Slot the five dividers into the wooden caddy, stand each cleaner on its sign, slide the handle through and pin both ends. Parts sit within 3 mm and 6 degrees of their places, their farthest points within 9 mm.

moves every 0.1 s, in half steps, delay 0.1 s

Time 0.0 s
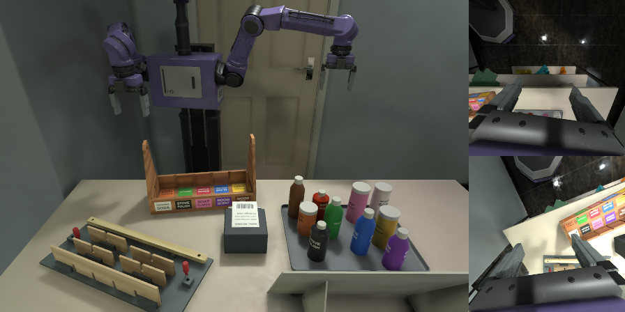C530 R411588483500600500598500479094e386535564 L598581528500600500598500479094e519521557

hold
R506500513500498500500
R515500531500496500500
R528498556500492500500
R540498582500488500500
R549498601500486500500
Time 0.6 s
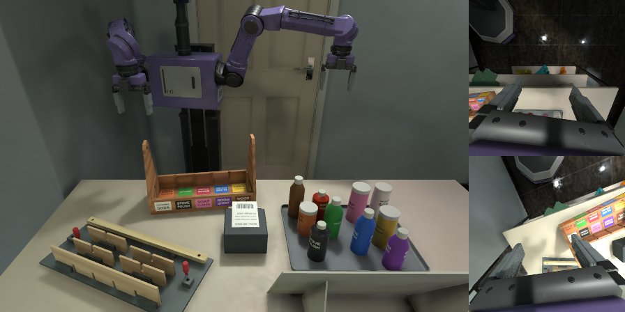C530 R415588490500600500599500483094e386528569 L598581528500600500598500479094e519521557

R555500613500484500500
R558500619500484500500
R559500621502482499500e495450578
R559500621502482499500e474462563
R559500621502482499500e455472546
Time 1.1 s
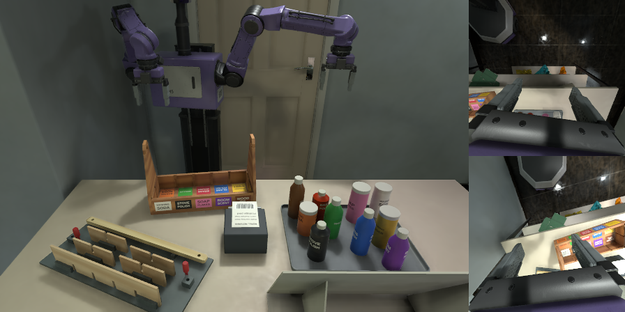C530 R425588511500600499600500493094e386518583 L598581528500600500598500479094e519521557

R558500619502482499500e445482532 L498498501
R555500613502484499500e445490519
R549498601502486499500e453496509
R540498584500488500500e461500503
R529498558500490500500e472502497
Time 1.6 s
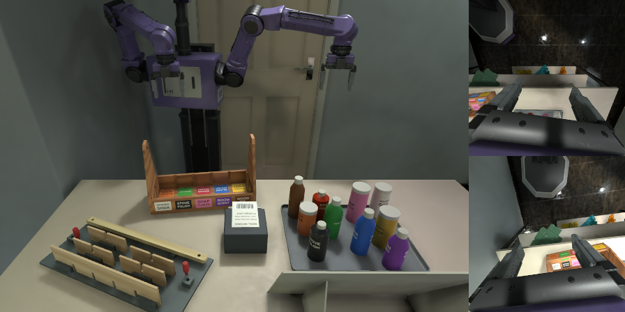C530 R436588535500600500600500505094e376514590 L598581529500600500598500479094e519521557

R515498533
hold
hold
R501500502
hold
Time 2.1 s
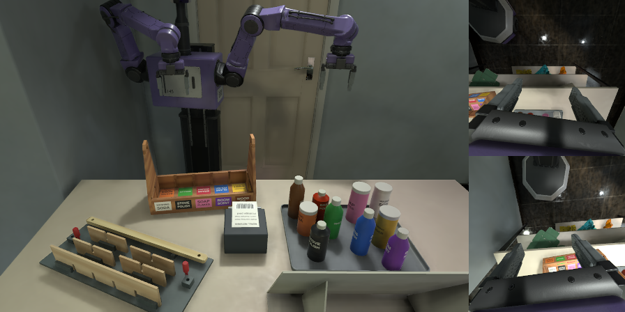C530 R438588539500600500600500508094e374514590 L598581528500600500598500479094e519521557

hold
R500500500 B502500503
B507500512
B514500526
L501502498 B521501539
R503502495 B528501550
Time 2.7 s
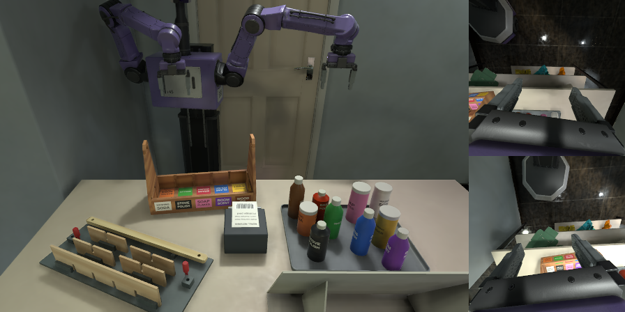C530 R441587535500600499599500512094e375514580 L602581533500600500599500484094e523521557

L504502499 B533502558
L502502501 B537502566
R502500499 B540503572
B543503576
B544503578
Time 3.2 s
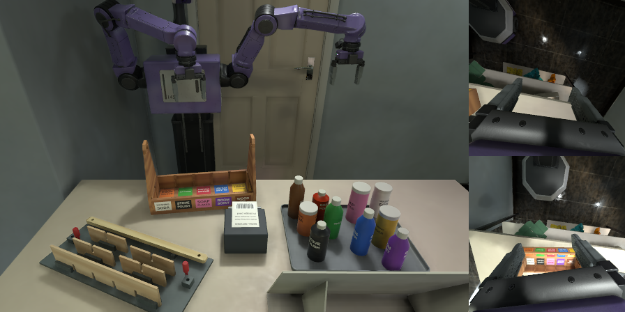C530 R461588518500600500593500536094e387514544 L617581554500600500600500508094e535521559

L502500499 B543503576
B541503574
B539503569
B535502562
B530502553
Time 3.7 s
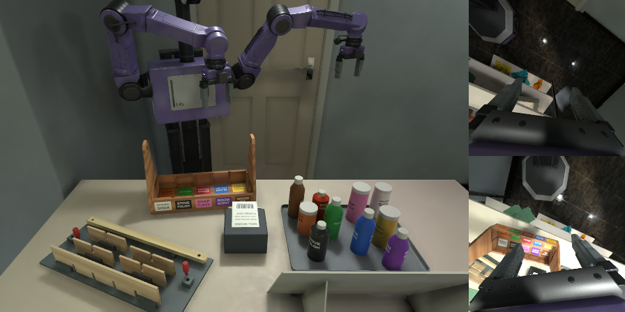C530 R488588505500600500580500560094e408514511 L628581582500600500594500535094e548521564

B525502543
L498498501 B519501532
R496498501 L498498499 B511501518
hold
L496498499 B500501499
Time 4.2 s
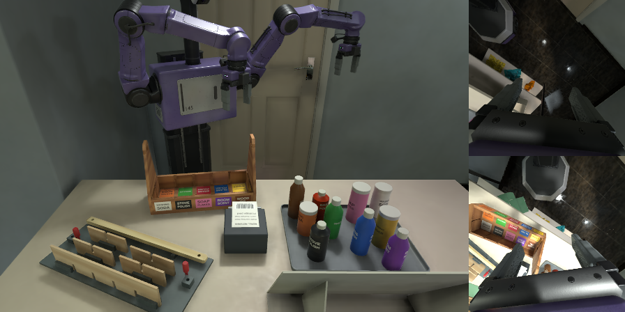C530 R501588501500600500572500569094e419514500 L631582595500600500589500546094e552521567

B499501493
B500501487
B500501481
B500501476
R498500499 L499498496 B500501470
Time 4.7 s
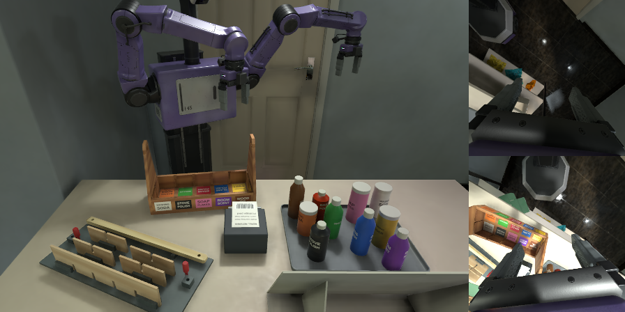C530 R498588499500600500575500566094e415514502 L632582587500600500591500542094e551521561

B500501465
B499501460
B499501456
R499500498 L499500498 B499501452
L499500498 B500501447
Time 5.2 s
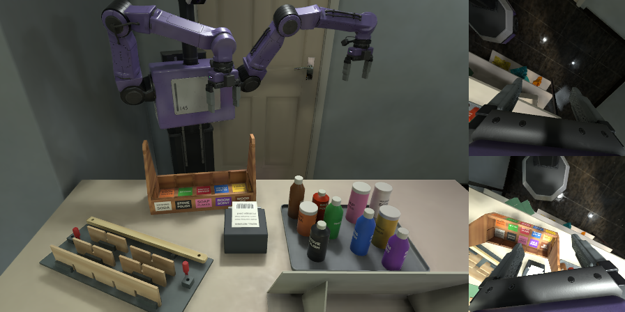C530 R487588494500600500584500554094e405514508 L632581561500600500596500529094e549521546

R498500499 B500501442
B499501437
B499501434
R498500501500502500500 L498498501 B499501431
B500501428
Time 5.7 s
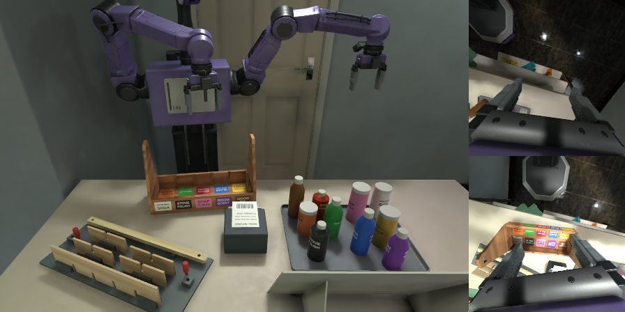C530 R468588488500600500594500534094e391514521 L625581520500600500600500506094e540521525

L499500498 B500501425
B500501422
B499501419
B499501417
B500501416
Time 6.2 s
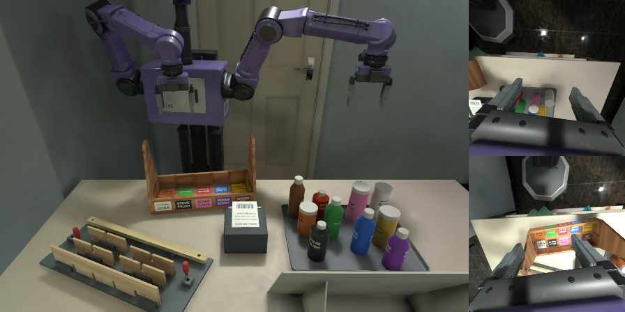C530 R443588487500600500600500505094e379514541 L603582473500600500597500478094e523521501

B500501415
B500501413
B499501413
B500501412
L499498502 B500501413
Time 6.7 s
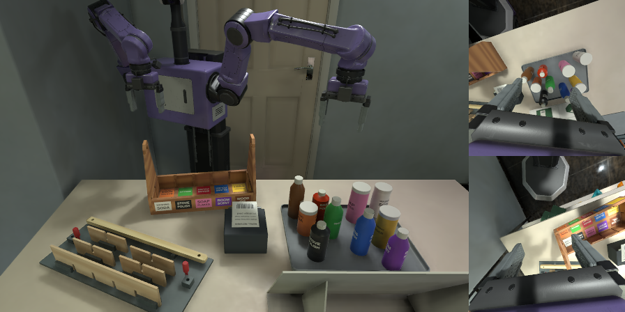C530 R417588494500600500596500473094e374514566 L564582430500600500585500448094e497521482

B500501412
B499501413
B500501414
B500502416
B500502417
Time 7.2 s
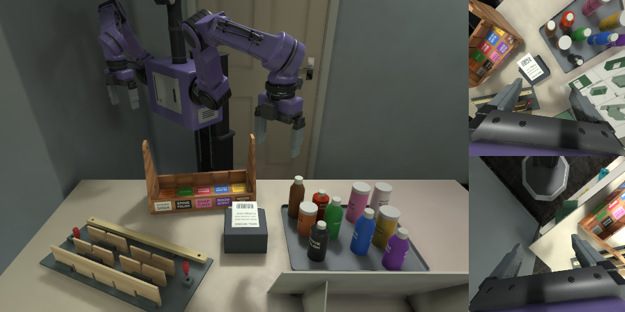C530 R396588508500600500584500446094e375514587 L518581404500600500567500425094e472521474

B500502419
B500502422
B500502424
B500502427
B501502430
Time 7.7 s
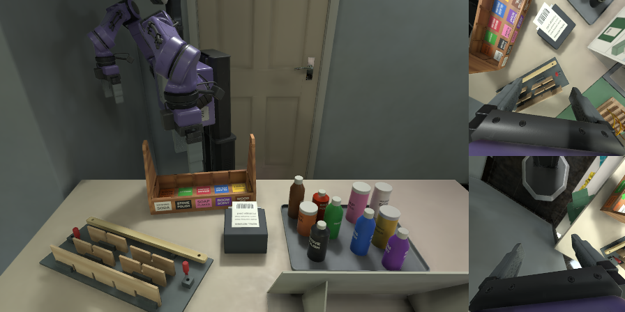C530 R379588529500600500563500422094e385514613 L461581392500600500539500408094e437521473

B501502434
L502500499 B501502437
B501502441
B501502445
B501503449
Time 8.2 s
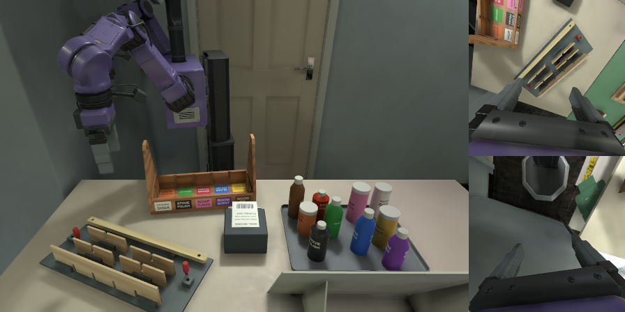C530 R371588548500600500543500410094e396514627 L419581395500600500516500401094e416521479

B501503454
L502500499 B501503459
B501503464
B501503469
B501503474
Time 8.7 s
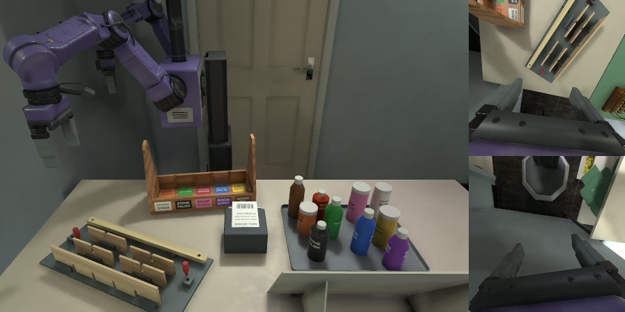C530 R368588561500600500528500404094e405514635 L392581402500600500501500400094e402521486

L502498499 B500503479
R501500498 B500503485
R501500498500498500500 L504498499 B500503491
L504500499
hold
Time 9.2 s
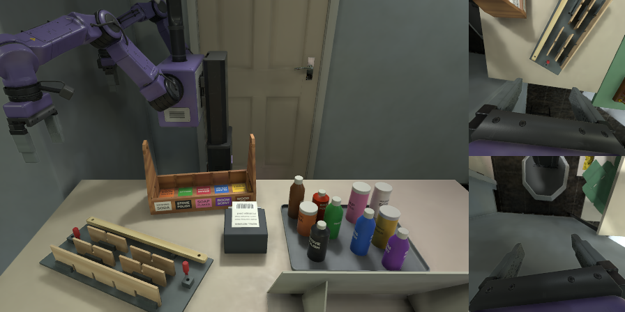C530 R368588566500600500522500403094e408514637 L382581406500600500495500400094e398521488

hold
hold
hold
L510520493500504494460 B500500500
L520544484499510488460
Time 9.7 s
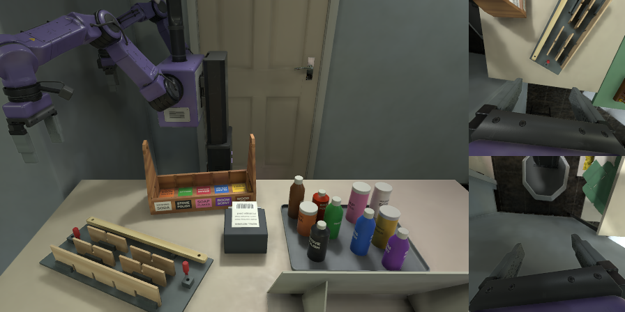C530 R368588566500600500523500403094e408514637 L383582406501600500494500400094e398521488

L532574474498516480460
L540596466497520474500
L549612459496522470500e454548469
L552618456493526469460e450556468
L556622455491526467475e448564469
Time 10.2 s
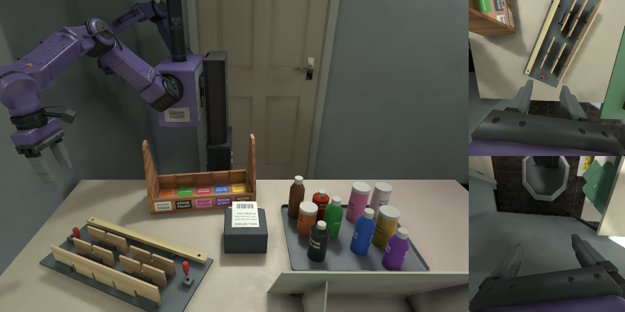C530 R368588565500600500523500403094e408514637 L390600399517598497481500402033e391529482

L557622453491526467500e450568468
L555622453489526468500
L552620456489524470500
L542612463491520476500
L532600474493516481500
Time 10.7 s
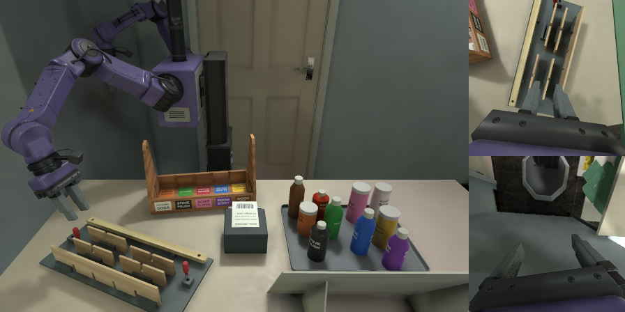C530 R368588565500600500523500403094e408514637 L401624390536592487465501406029e383542476

L518578484
L509556493
L504532499498502499500
hold
hold
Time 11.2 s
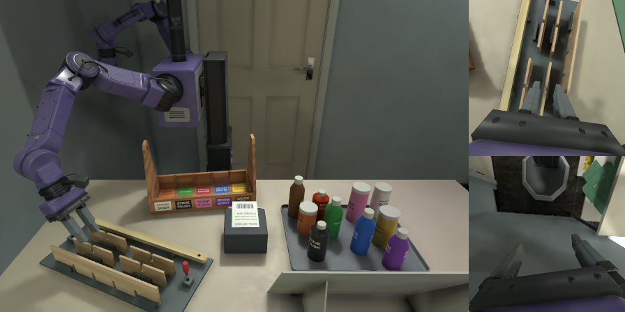C530 R368588565500600500523500403094e408514637 L403635388540590484461500408029e381548473

L500500500
hold
hold
L500500500
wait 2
L500514500
L499530498499502498500
L499546498
